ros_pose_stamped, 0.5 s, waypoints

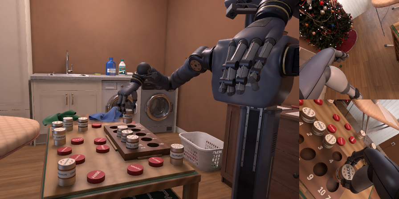R 375 -402 118, 0 -1 -100, 100 5 0, 36, tips 15 21 124, 24 72 125, 7 72 125, -9 41 58, -21 40 53. L 545 225 302, 0 0 -100, -100 0 0, 96, tips 15 12 123, 21 -106 124, 4 -106 125, -13 -107 122, -28 -104 102. Base. Camera 956 428 334, -64 -75 -16, -76 65 4
right_pose: {position: {x: 0.3754, y: -0.4023, z: 0.1176}, orientation: {x: 0.690, y: 0.724, z: -0.003, w: 0.002}}
right_gripper: {position: 0.0360}
right_thumb: {thumb_x: 0.0153, thumb_y: 0.0209, thumb_z: 0.1242}
right_index: {index_x: 0.0243, index_y: 0.0715, index_z: 0.1254}
right_middle: {middle_x: 0.0067, middle_y: 0.0723, middle_z: 0.1250}
right_ring: {ring_x: -0.0094, ring_y: 0.0406, ring_z: 0.0580}
right_little: {little_x: -0.0210, little_y: 0.0397, little_z: 0.0525}
left_pose: {position: {x: 0.5448, y: 0.2252, z: 0.3016}, orientation: {x: 0.707, y: -0.707, z: 0.000, w: 0.000}}
left_gripper: {position: 0.0960}
left_thumb: {thumb_x: 0.0151, thumb_y: 0.0120, thumb_z: 0.1231}
left_index: {index_x: 0.0211, index_y: -0.1057, index_z: 0.1242}
left_middle: {middle_x: 0.0040, middle_y: -0.1062, middle_z: 0.1253}
left_ring: {ring_x: -0.0125, ring_y: -0.1069, ring_z: 0.1216}
left_little: {little_x: -0.0281, little_y: -0.1044, little_z: 0.1022}
base: {forward: 0.0000, left: 0.0000, turn_left: 0.000}

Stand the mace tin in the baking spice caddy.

right_pose: {position: {x: 0.3855, y: -0.3017, z: 0.1065}, orientation: {x: 0.606, y: 0.796, z: 0.000, w: 0.000}}
right_gripper: {position: 0.0213}
right_thumb: {thumb_x: 0.0201, thumb_y: 0.0632, thumb_z: 0.1062}
right_index: {index_x: 0.0210, index_y: 0.0478, index_z: 0.1174}
right_middle: {middle_x: 0.0057, middle_y: 0.0494, middle_z: 0.1161}
right_ring: {ring_x: -0.0100, ring_y: 0.0415, ring_z: 0.0569}
right_little: {little_x: -0.0210, little_y: 0.0407, little_z: 0.0513}
left_pose: {position: {x: 0.5449, y: 0.2252, z: 0.3016}, orientation: {x: 0.707, y: -0.707, z: 0.000, w: 0.000}}
base: {forward: -0.0001, left: 0.0000, turn_left: 0.000}
